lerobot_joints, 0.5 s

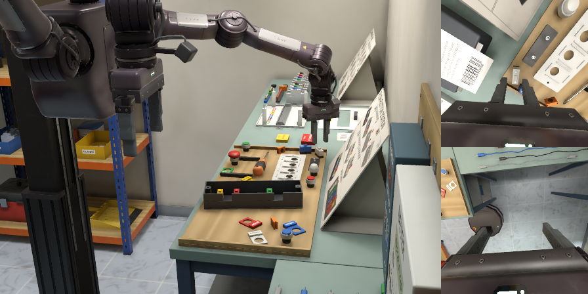R joints 3 139 -8 101 -74 47 104, 380 -482 403, 0 0 -100, 0 -100 0, 110. L joints 86 31 -129 30 -62 32 -143, 608 452 70, 0 0 -100, -88 -47 0, 29. Torso joints 828. Base. Camera 725 -1306 711, -24 91 -35, 97 24 -4
{"right_j1.pos": 2.8, "right_j2.pos": 138.7, "right_j3.pos": -7.5, "right_j4.pos": 101.4, "right_j5.pos": -74.1, "right_j6.pos": 46.8, "right_j7.pos": 103.7, "right_grip.pos": 100, "left_j1.pos": 85.5, "left_j2.pos": 30.9, "left_j3.pos": -128.9, "left_j4.pos": 30.3, "left_j5.pos": -62.3, "left_j6.pos": 32.3, "left_j7.pos": -142.8, "left_grip.pos": 26, "t1.pos": 827.6, "forward.pos": 0.0, "left.pos": 0.0, "turn_left.pos": 0.0}

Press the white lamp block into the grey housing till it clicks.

{"right_j1.pos": 2.8, "right_j2.pos": 138.7, "right_j3.pos": -7.5, "right_j4.pos": 101.4, "right_j5.pos": -74.1, "right_j6.pos": 46.8, "right_j7.pos": 103.7, "right_grip.pos": 100, "left_j1.pos": 85.6, "left_j2.pos": 31.4, "left_j3.pos": -128.2, "left_j4.pos": 31.3, "left_j5.pos": -62.4, "left_j6.pos": 31.4, "left_j7.pos": -142.2, "left_grip.pos": 26, "t1.pos": 827.6, "forward.pos": 0.1, "left.pos": 0.0, "turn_left.pos": 0.0}
